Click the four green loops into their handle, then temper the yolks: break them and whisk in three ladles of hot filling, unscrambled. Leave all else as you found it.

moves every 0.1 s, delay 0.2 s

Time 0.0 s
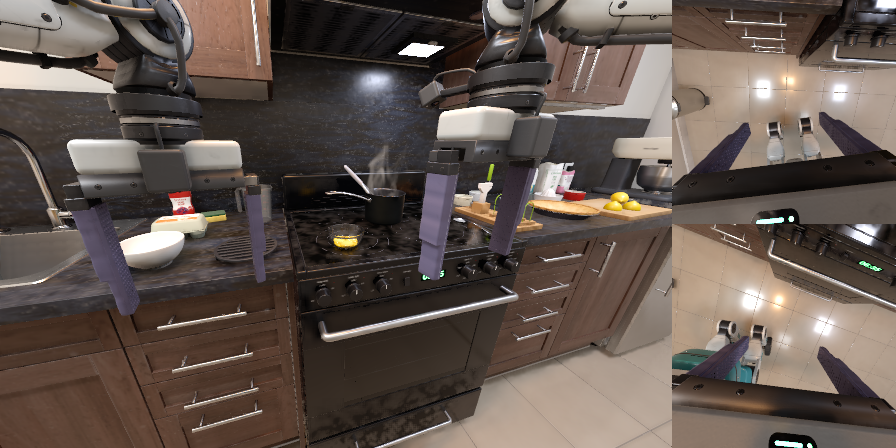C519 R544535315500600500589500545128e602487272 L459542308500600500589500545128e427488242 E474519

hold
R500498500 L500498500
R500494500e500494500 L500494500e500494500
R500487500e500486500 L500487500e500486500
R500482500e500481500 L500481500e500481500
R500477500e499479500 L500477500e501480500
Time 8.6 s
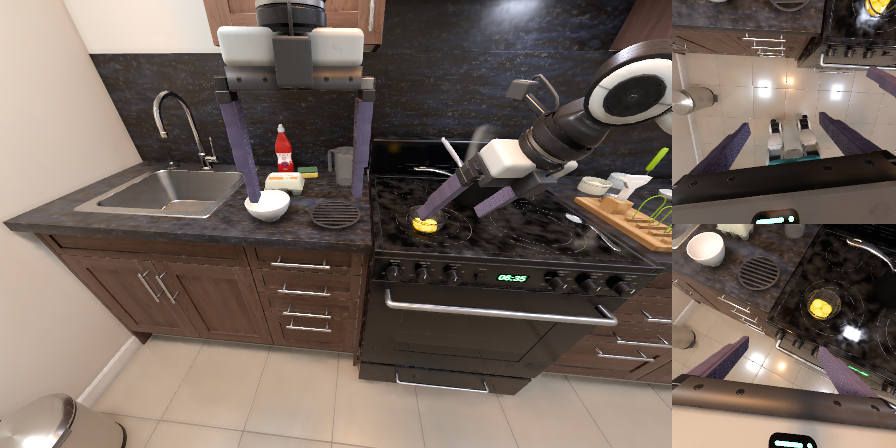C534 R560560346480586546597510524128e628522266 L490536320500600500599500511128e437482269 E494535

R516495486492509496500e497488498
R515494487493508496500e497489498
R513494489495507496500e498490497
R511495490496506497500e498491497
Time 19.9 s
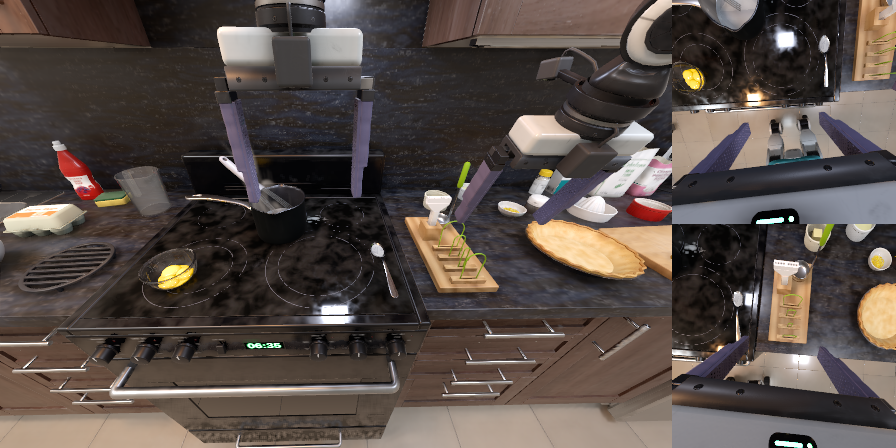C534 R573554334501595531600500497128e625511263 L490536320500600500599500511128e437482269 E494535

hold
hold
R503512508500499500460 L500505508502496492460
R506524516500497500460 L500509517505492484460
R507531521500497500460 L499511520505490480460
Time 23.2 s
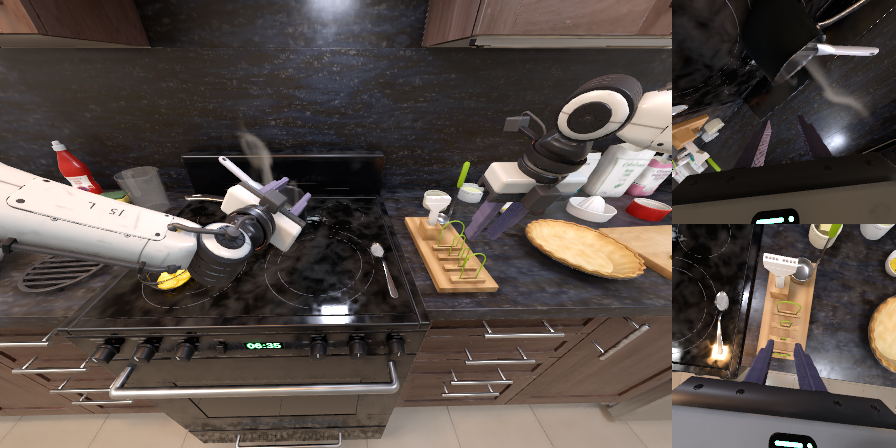C534 R578573346499595531600500504038e626518267 L476557368512514598415451517050e409508279 E494535

L490505508503480488500
L489506507503480488500
L489505506503480488500
L490505506503480488500
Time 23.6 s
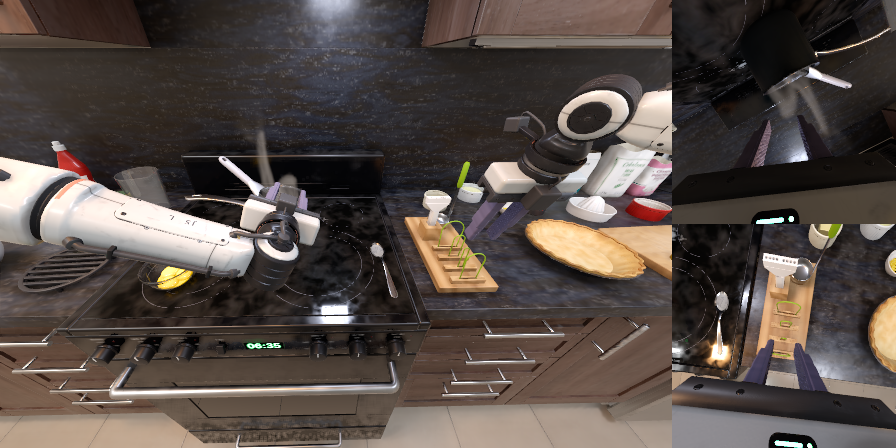C534 R578573346499595531600500504038e626518267 L471560372484510598406469488050e419517287 E494535

L490506505503480488500
L490506505504479488500e531513508
L490506504504479489500e532512506
L492506503504482491500
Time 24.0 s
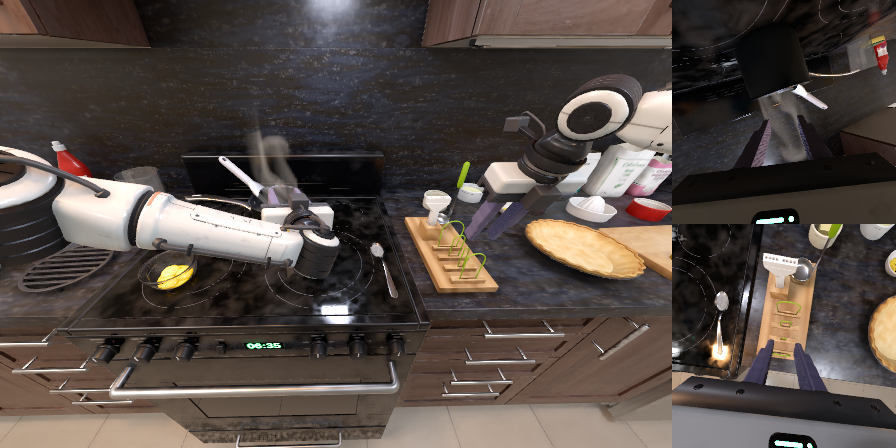C534 R578573346499595531600500504038e626518267 L467562374456511589411488457050e432524292 E494535

L492505502503485492500
L495502501502491495500
hold
hold
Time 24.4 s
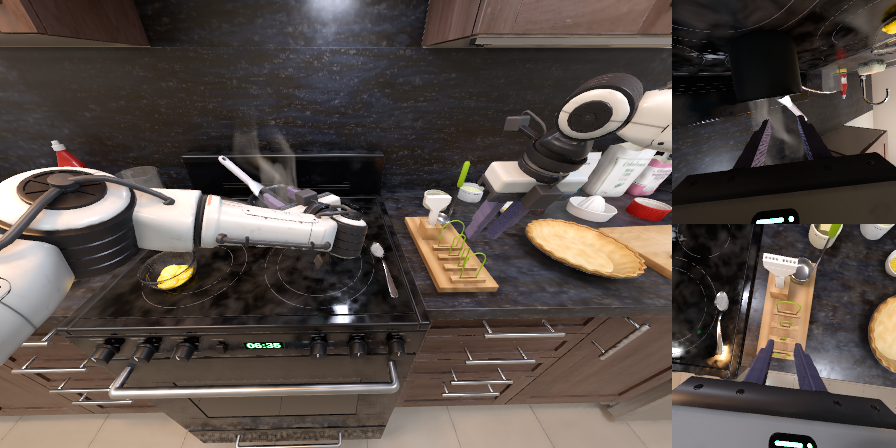C534 R578573346499595531600500504038e626518267 L463564375438514577422500437050e441530293 E494535

hold
L500500500500500500500
hold
R500508502e500499500
R500521505501500500500e500502502
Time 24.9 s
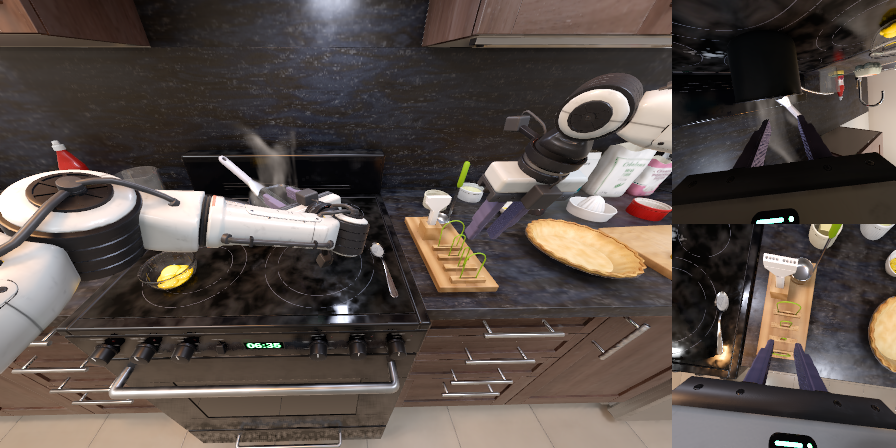C534 R578573346499595531600500504038e626518267 L464564375438514577422500437050e441530293 E494535

R500529508
R500529508
R500524507
R500521507
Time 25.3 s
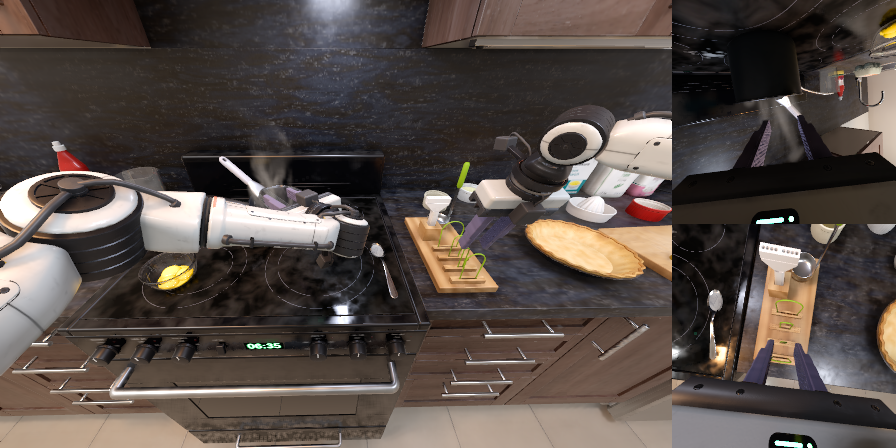C534 R578585349499595531600500504038e626520269 L464565375438514577422500437050e441530293 E494535

R500515505
R500507502
hold
hold
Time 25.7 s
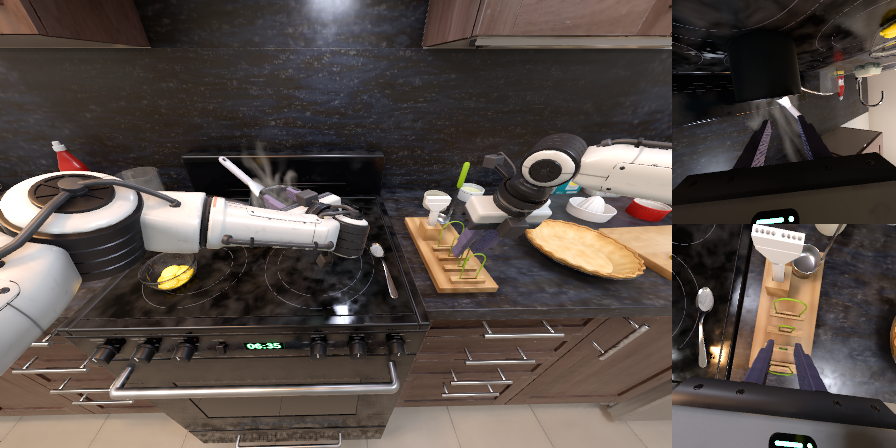C534 R578591351499595531600500504038e625522271 L464565375438514577422500437050e441530293 E494535

R500499500500500500463
hold
hold
hold
hold
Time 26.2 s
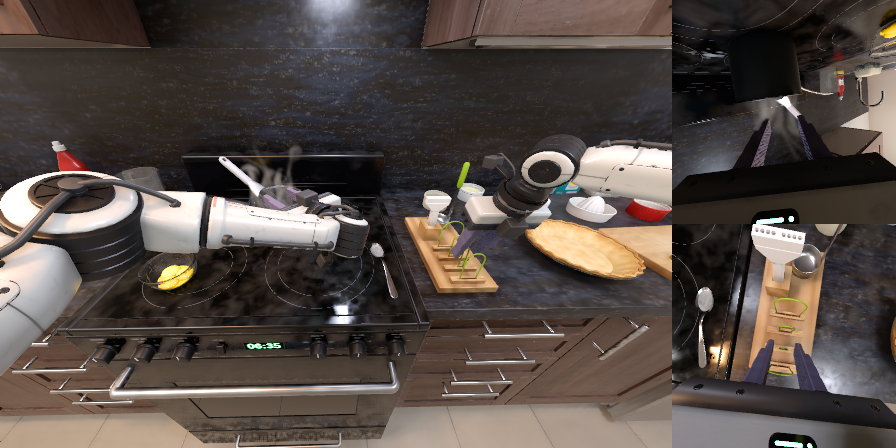C534 R578591351499595531600500504032e625522271 L464565375438514577422500437050e441530293 E494535

hold
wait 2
R500486499
R500471499
R500459499499501500500e496486499
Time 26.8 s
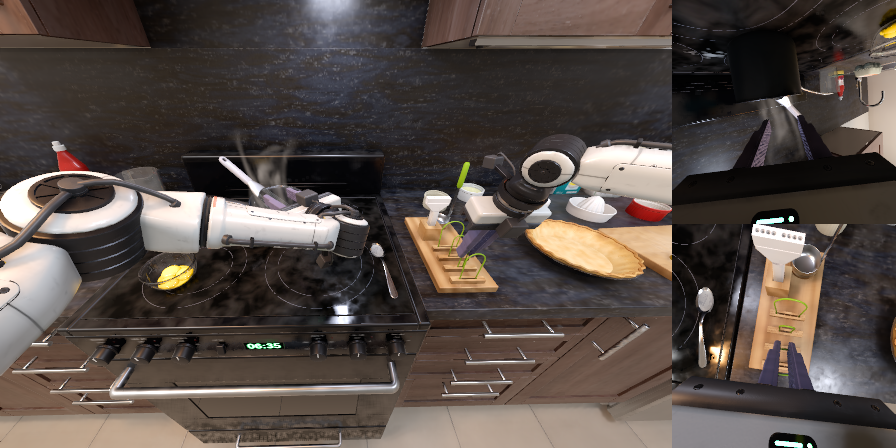C534 R578591351499595531600500504014e625522271 L464565375438514577422500437050e441530293 E494535

R499453501e493481500
R498450505e490480503
R497453511e486480509
R492464525e477481519
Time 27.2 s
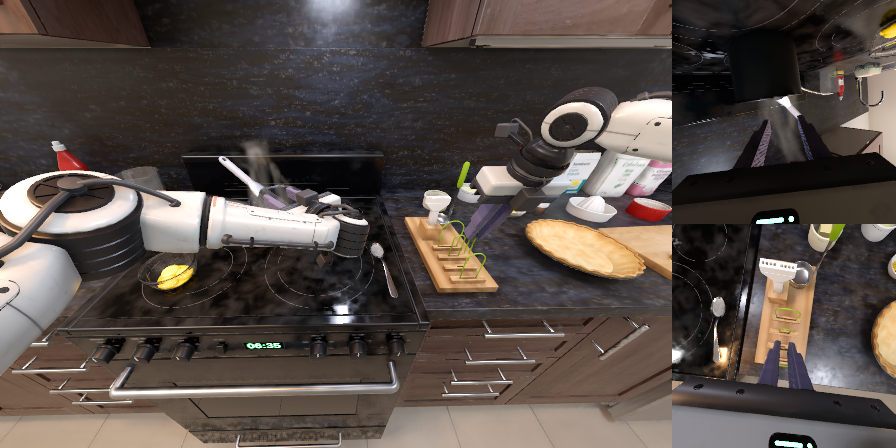C534 R578571351499595531600500503014e622514271 L464564375438514577422500437050e441530293 E494535

R488477540e467484529
R486486548499500500500e460488534
R486490548
R489495541
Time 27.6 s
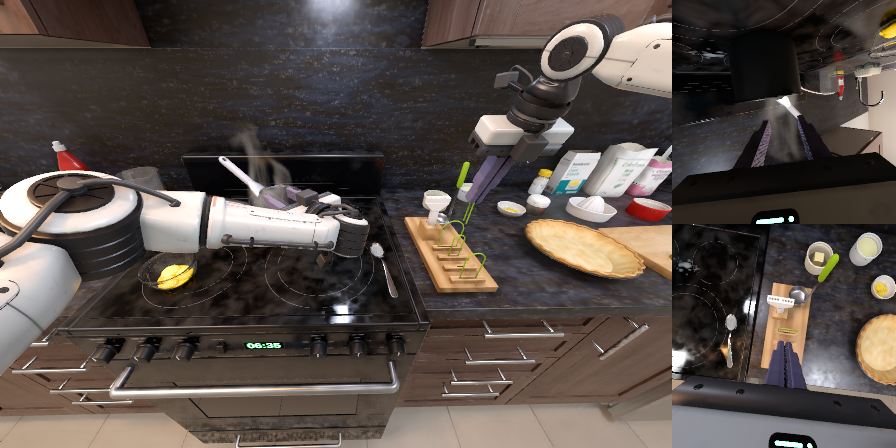C534 R575557362499595530600500503002e613508278 L464564375438514577422500437050e441530294 E494535

R494500534501500499500
R498503528
R500505524
R501504514
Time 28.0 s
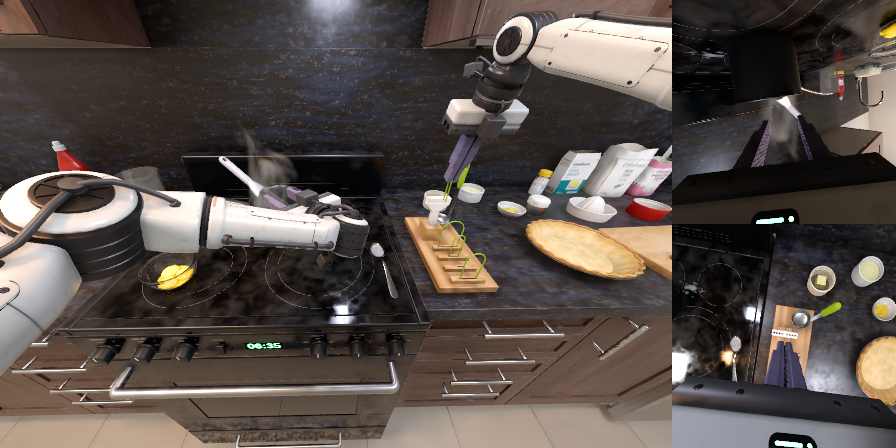C534 R570555381499596528600500503002e592508294 L464565375438514577422500437050e441530293 E494535

R500501505
hold
hold
hold
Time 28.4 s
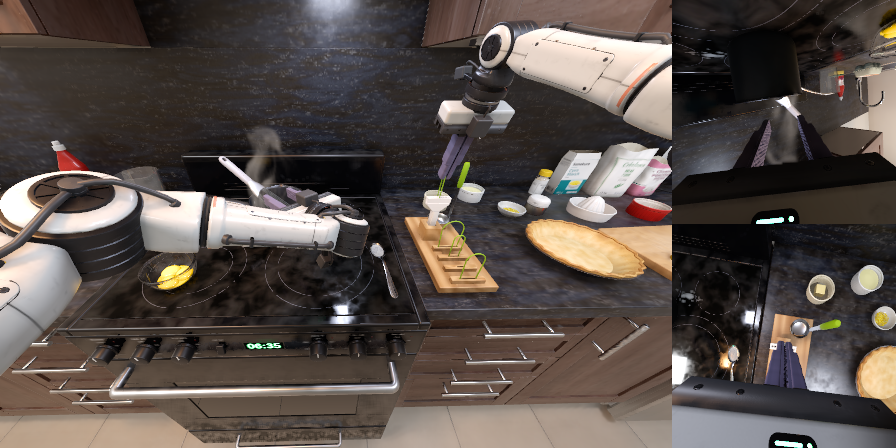C534 R570556386499596529600500503002e588510296 L464565375438514577422500437050e441530293 E494535

R501493499500502500500
R501486498500505500500
R501489496500511500500
R502496494500516500500
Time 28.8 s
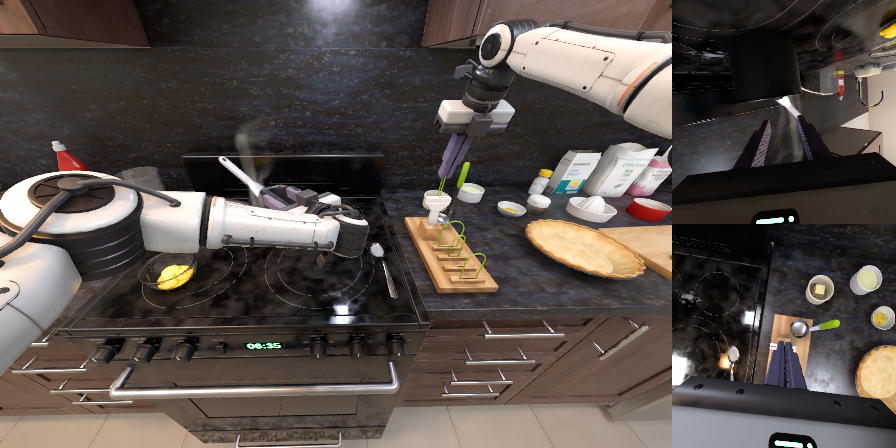C534 R570554386500596529600500501002e587508295 L464565375438514577422500437050e441530293 E494535

R503500493500518500500e501493496
R502500492500518500500e499492496
R501499492500518500500
R502499493499518500500
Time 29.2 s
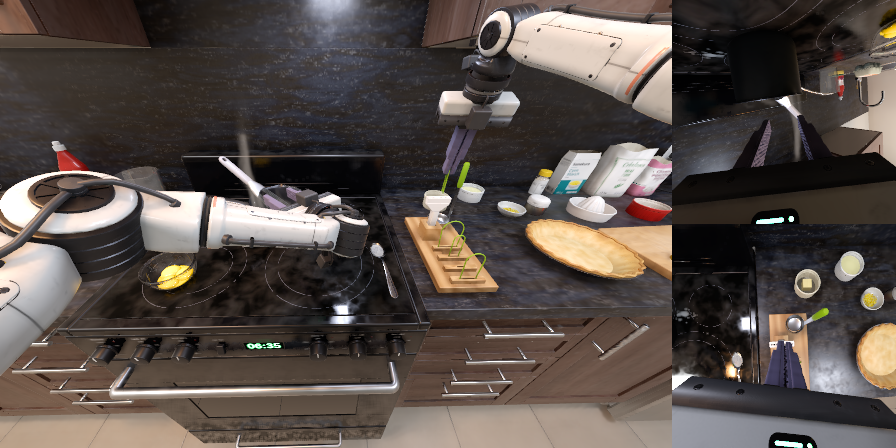C534 R571552383507596529597500477002e588505294 L464564375438514577422500437050e441530293 E494535

R502500493499518500500
R502500492500518500500
R502499492500518500500
R502499492500518500500
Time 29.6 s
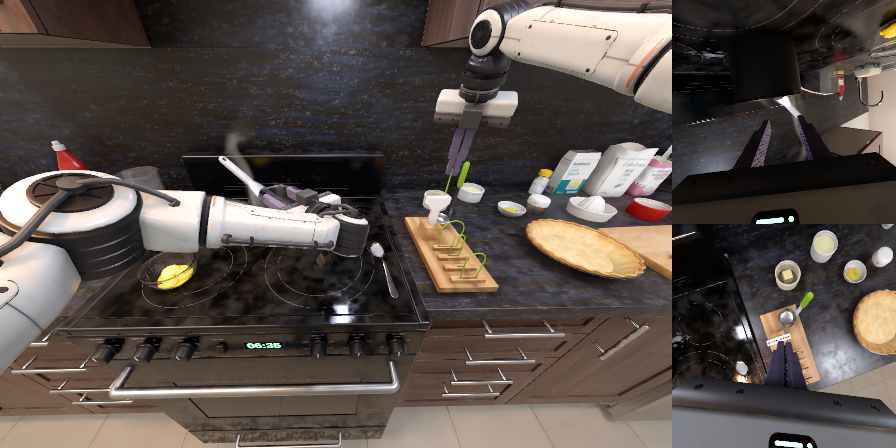C534 R571552380515596525587500451002e586504294 L464564375438514577422500437050e441530293 E494535

R501500493500518500500
R502500493500518500500
R502500492500518500500e493496500
R502500492500518500500e493495500
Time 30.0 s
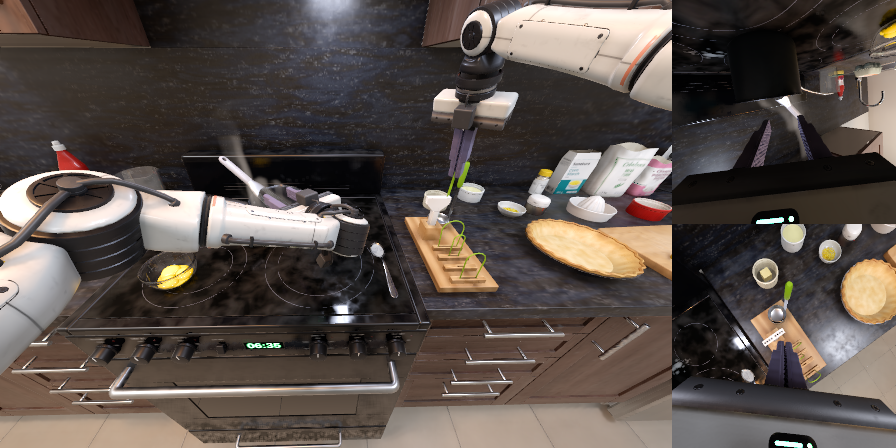C534 R572551377520596521572500431002e585503294 L464564375438514577422500437050e441530293 E494535

R501499492500518500500
R501500492499518500500
R501500492499518500500
R501500492500518500500
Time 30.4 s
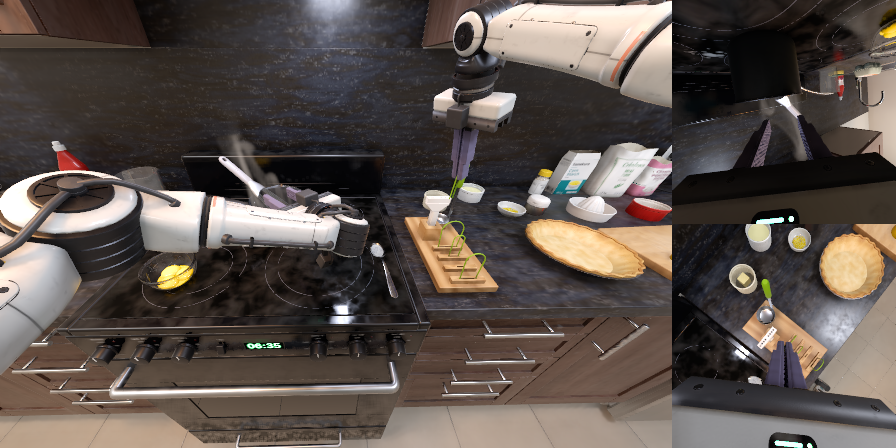C534 R573551373525596515550500413002e582502294 L464564375438514577422500437050e441530293 E494535

R501500491500518500500
R501500491500517500500
R501499492500517500500
R501499494500515500500
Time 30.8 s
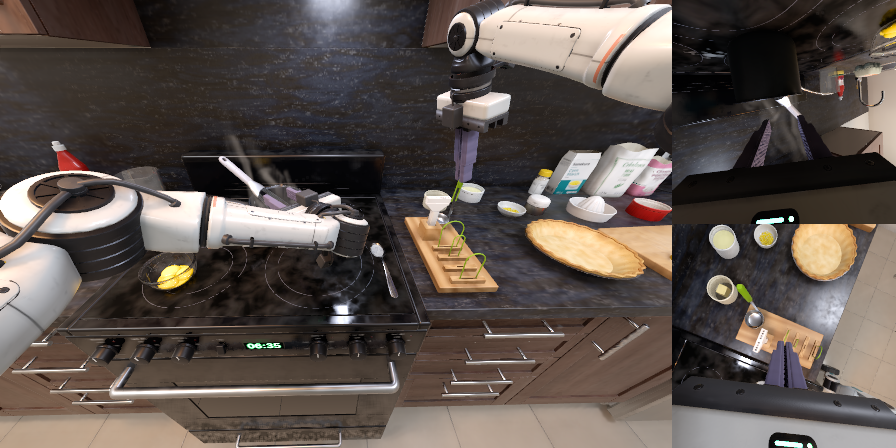C534 R573551370528596507524500403002e578503296 L464565375438514577422500437050e441530293 E494535

R500500496500509500500
hold
hold
hold
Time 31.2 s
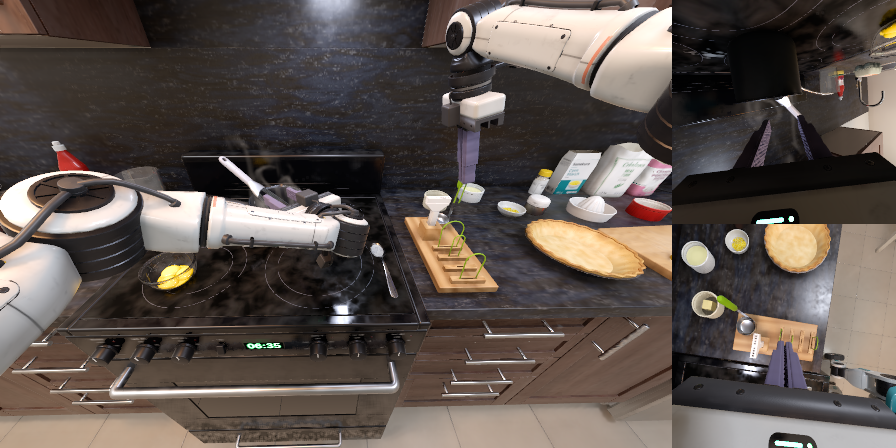C534 R574551367529596501503500400002e576503296 L464565375438514577422500437050e441530293 E494535

B504500500
B517500500
B531500500
L499503504 B539500500
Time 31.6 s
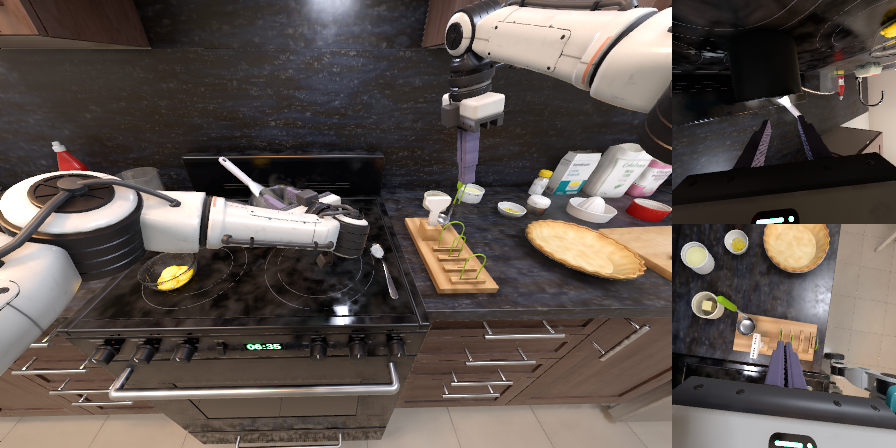C534 R574551367529596501503500400002e577503296 L464564375438514577422500437050e441530293 E494535

B536500500
B523500500
hold
hold
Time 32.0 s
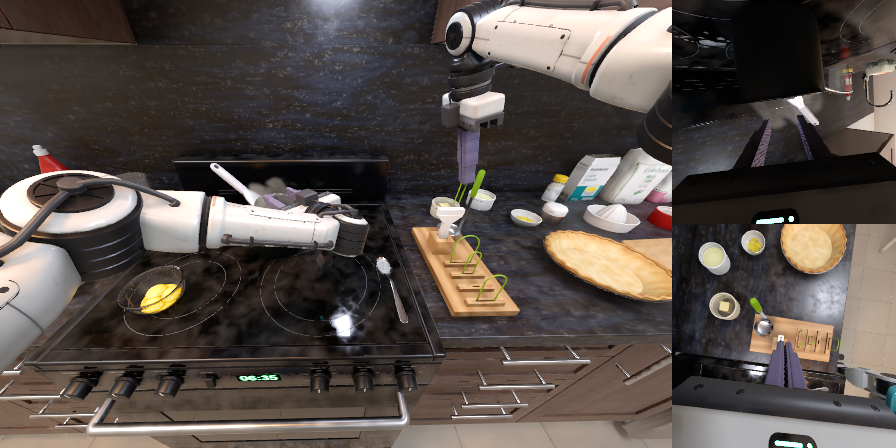C535 R574551367529596500503500400002e577503294 L463565375438514577422500437050e441530291 E494535

hold
hold
hold
hold
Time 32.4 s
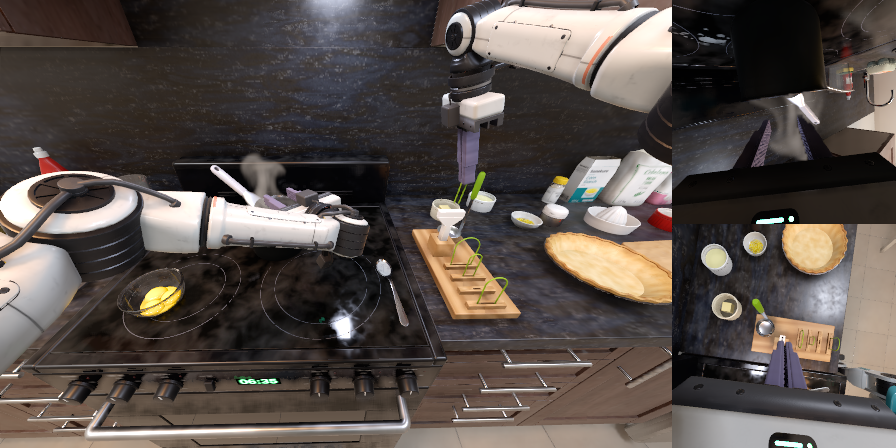C534 R574551367529596501503500400002e577503296 L464565375438514577422500437050e441530293 E494535

hold
R499504500500500499500
R498508501500500498500
R498509501500500497500
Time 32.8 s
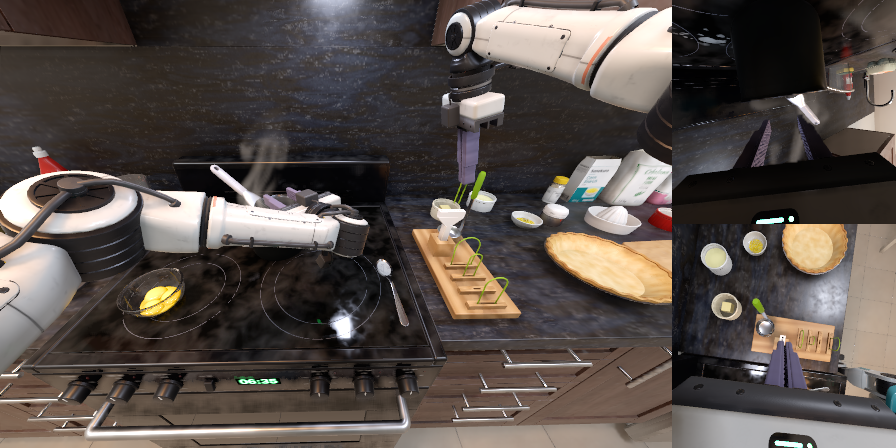C534 R573552367530596501503500400002e577503297 L464565375438514577422500437050e441530293 E494535

R497507501500500497500
R498504501
hold
hold
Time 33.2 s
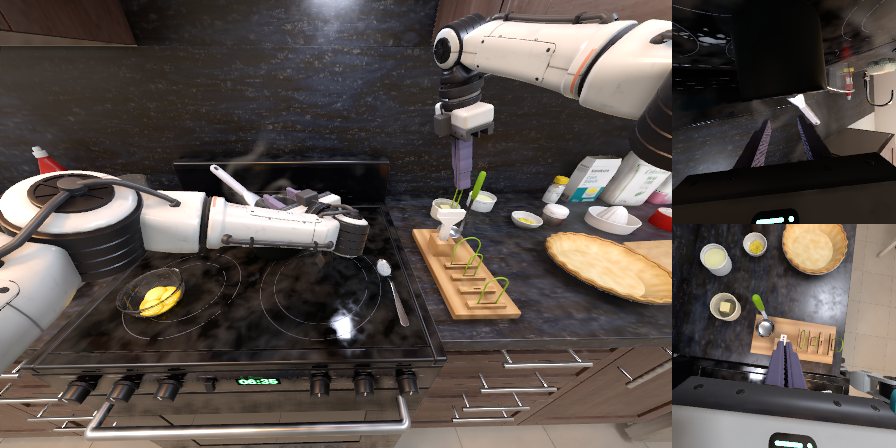C534 R572555367533594501503500400002e576504297 L464565375438514577422500437050e441530293 E494535

R501502500
R500504500
R500506500
R500507500
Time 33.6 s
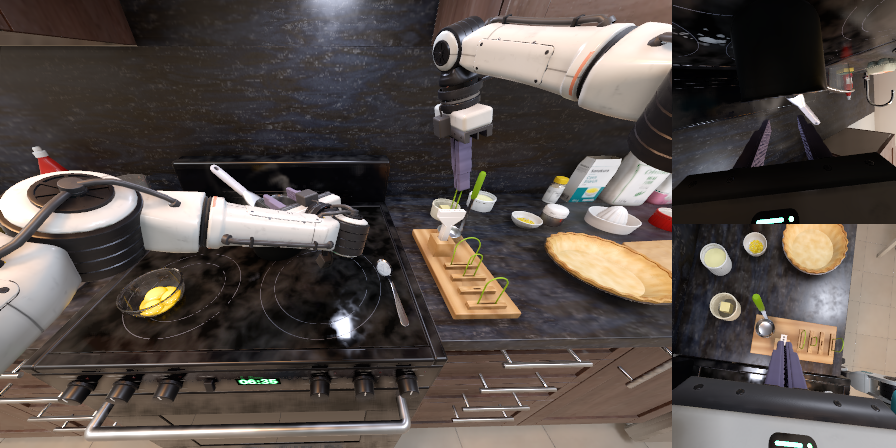C534 R573556367533594501503500400002e576505297 L464565375438514577422500437050e441530293 E494535

R500509499
R500511499
R500512500
R500511500
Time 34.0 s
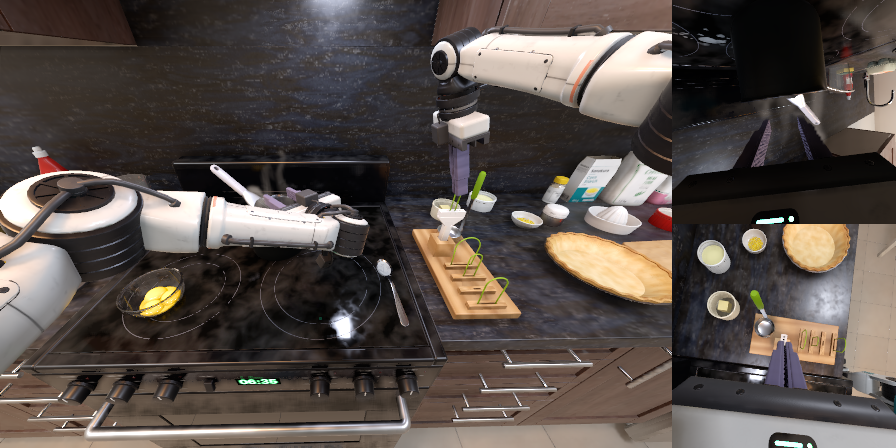C534 R573560367533594501503500400002e578506297 L464565375438514577422500437050e441530293 E494535

R500513501
R501515501499499500500
hold
R502514501
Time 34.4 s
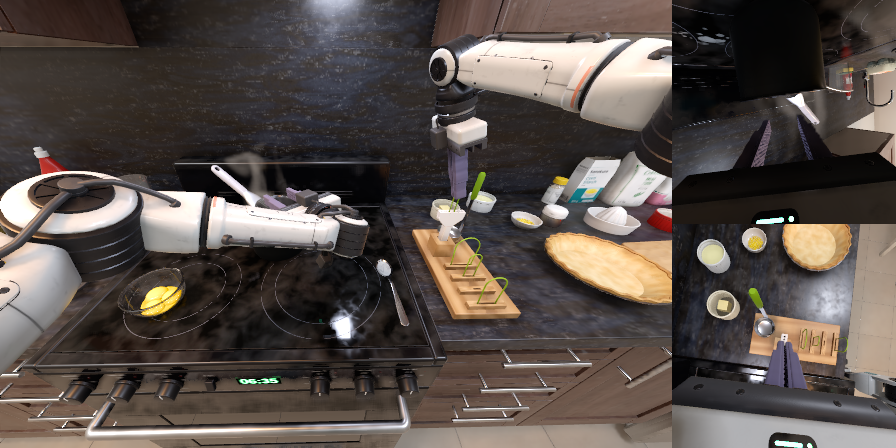C534 R573560367534594502503501400002e579506298 L464564375438514577422500437050e441530294 E494535

R502508502
R502502502
R502496501
R501492500
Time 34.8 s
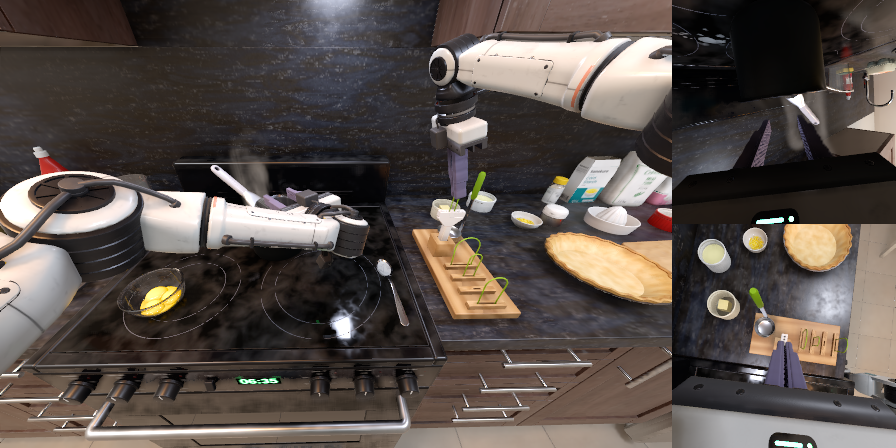C534 R572560367533594502504501400002e579506298 L464565375438514577422500437050e441530294 E494535

R500492499
hold
hold
hold
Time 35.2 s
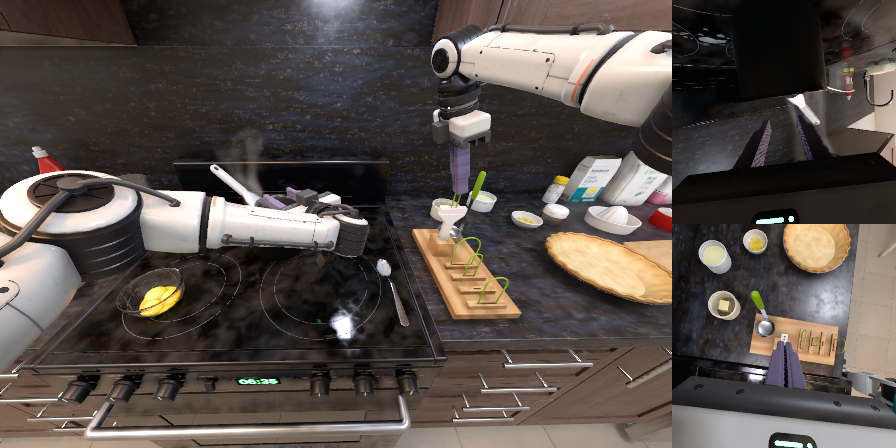C534 R573558367533594502504500400002e578505297 L464564375438514577422500437050e441530293 E494535

R500504500
R500508500500500500522
hold
hold
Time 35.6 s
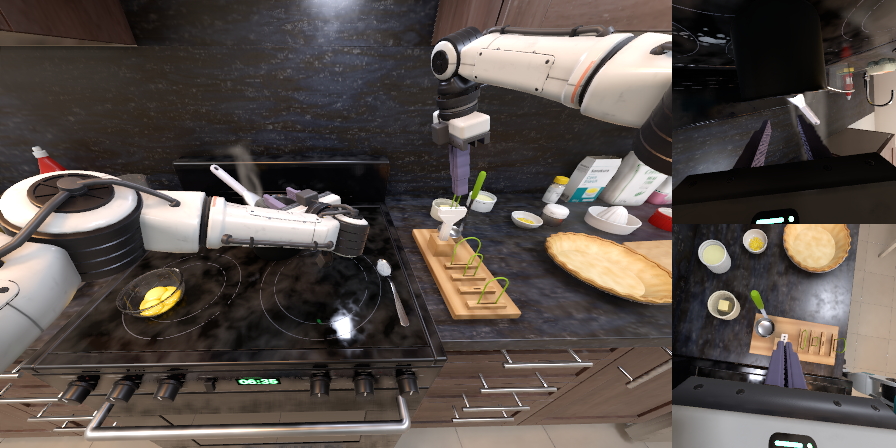C534 R573559367533594501504500400002e578506297 L464564375438514577422500437050e441530293 E494535

R500500500
hold
hold
R500497500
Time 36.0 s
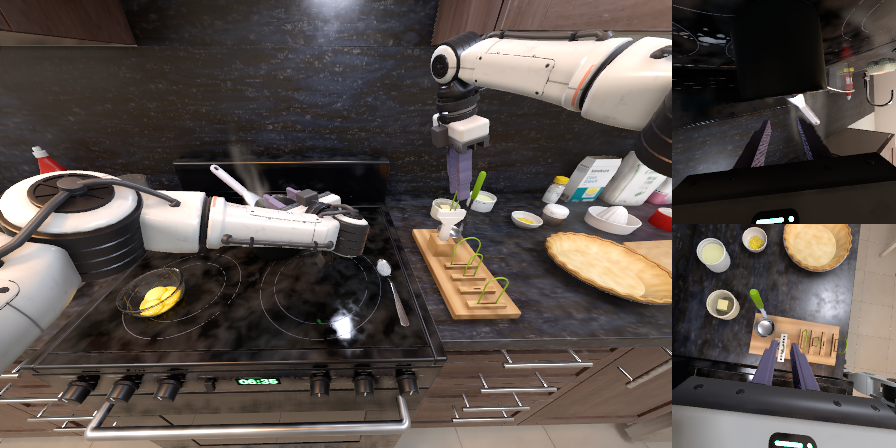C534 R573560367533594501504500400024e579506297 L464565375438514577422500437050e441530293 E494535

R500483500e491492498
R500470498500498500528
R501475491500489500500
R503488485500479500500
R505497481500475500500
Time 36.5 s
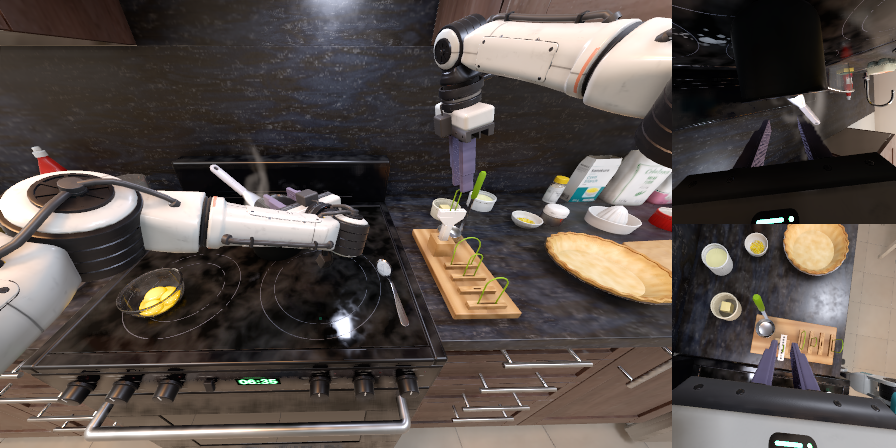C534 R573553367533594502505500400024e576503296 L464565375438514577422500437050e441530293 E494535

R504501480499474500500
R503505481499474500500e536498479
R503509483499474501500e534502479
R505514484499474501500e533508482
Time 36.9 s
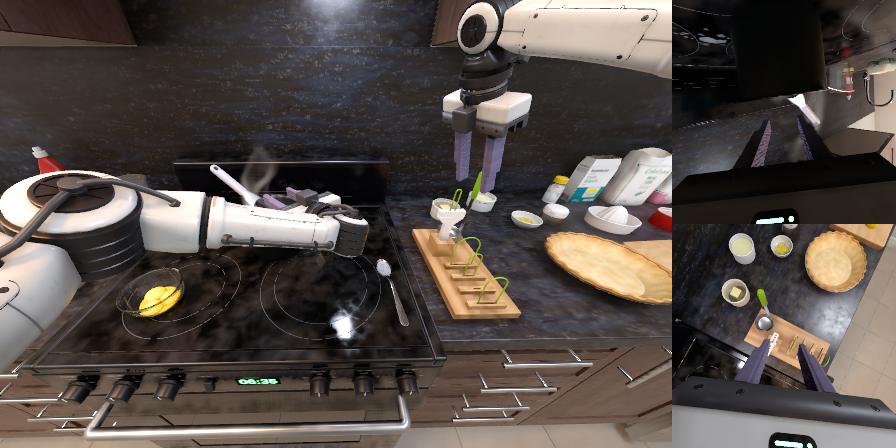C534 R574550358530594515545500411052e597498285 L464564375438514577422500437050e441530293 E494535

R505519485499475501500e532512482
R505520485499475501500
R505520485499474500500
R505519485499474500500
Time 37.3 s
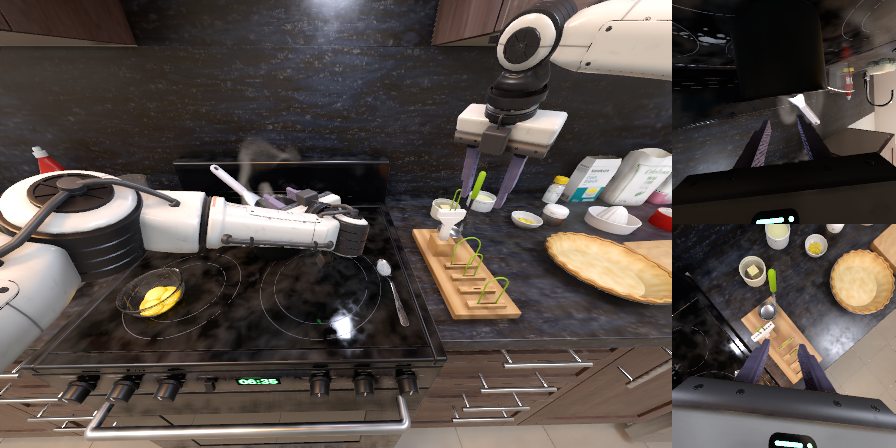C534 R576556352523594524573500431052e608501278 L464564375438514577422500437050e441530293 E494535

R505520484499474500500
R504520484499474500500
R504519485499475500500
R504518486499477501500
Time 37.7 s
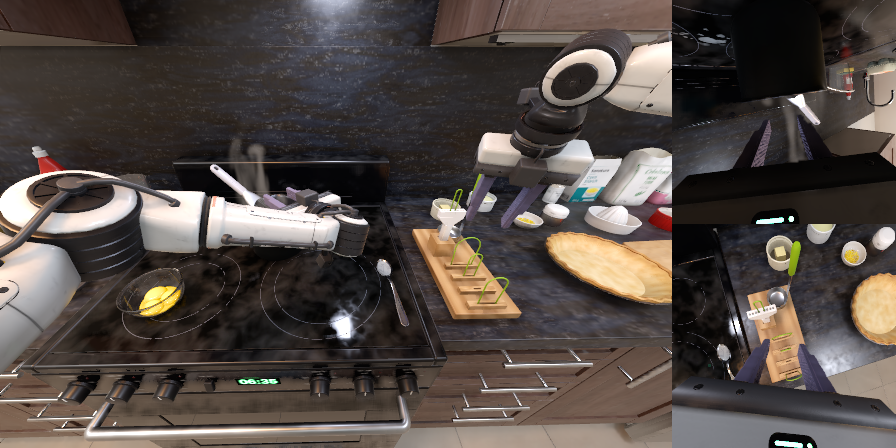C534 R579566344510595531596499471052e624513268 L464564375438514577422500437050e441530293 E494535

R503515488499481501500e513514484
R502509492499489500500
hold
R500500500
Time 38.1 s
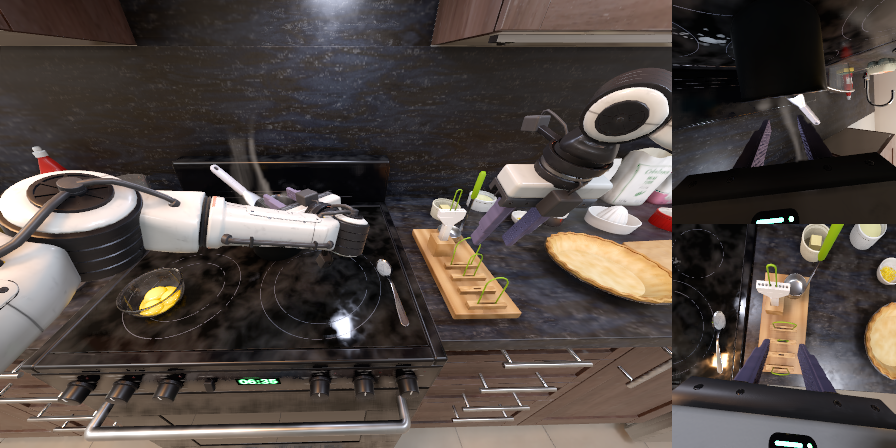C534 R580573339499595532600500502052e630520261 L464564375438514577422500437050e441530293 E494535

hold
R500502501
R500515504
R500528507
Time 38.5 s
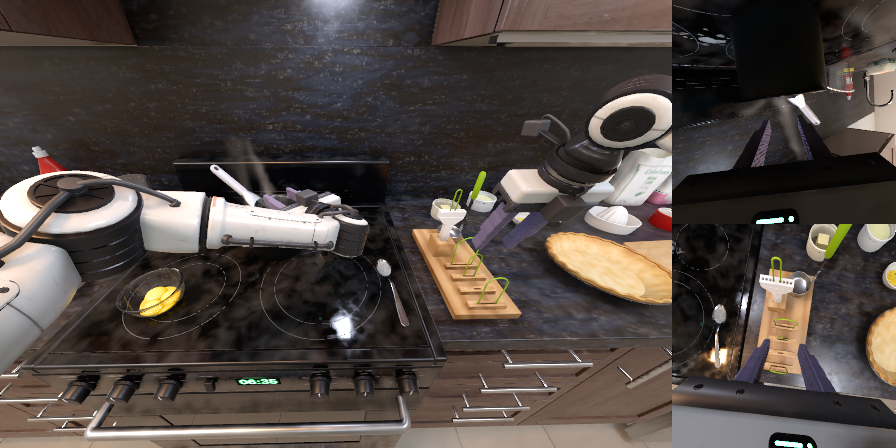C534 R580573338499595531600500503052e630520261 L464565375438514577422500437050e441530293 E494535

R500531508
R499527507
R499523507500500500500
R500519507
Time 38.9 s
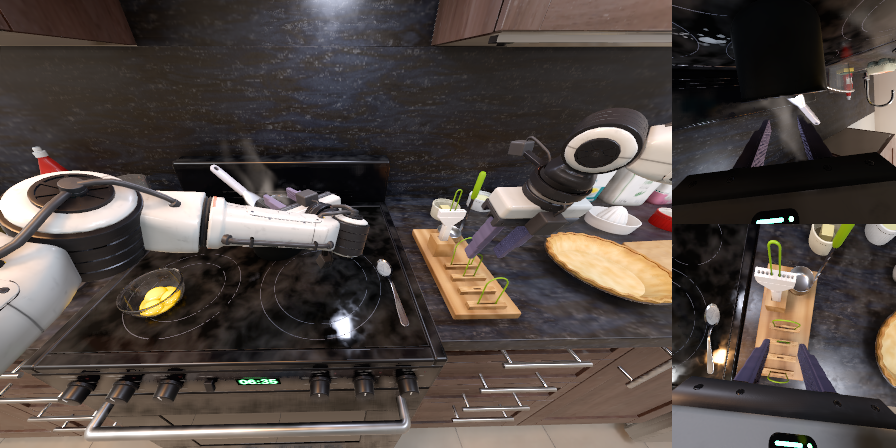C534 R580584341499595531600500503052e629523264 L464565375438514577422500437050e441530293 E494535

R500511504
hold
hold
R500500500500500500460
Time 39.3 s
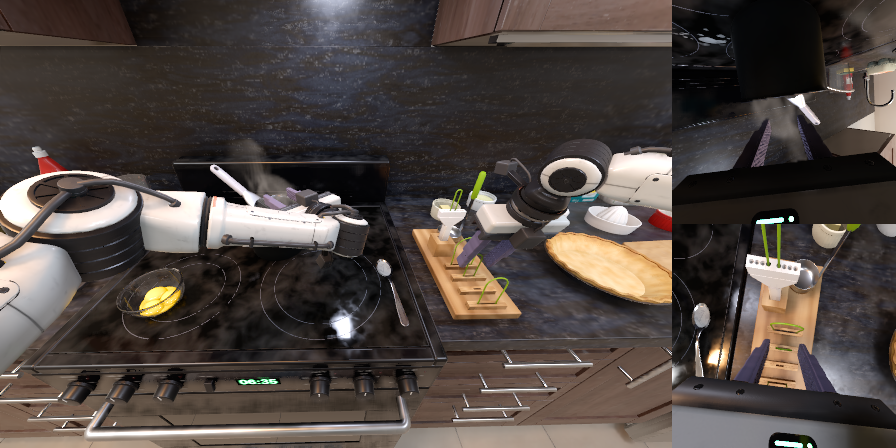C534 R580591343499595531600500503052e629524265 L464565375438514577422500437050e441530293 E494535

R500500500500500500460
R500500500500500500460
R500500500500500500460
R500500500500500500471
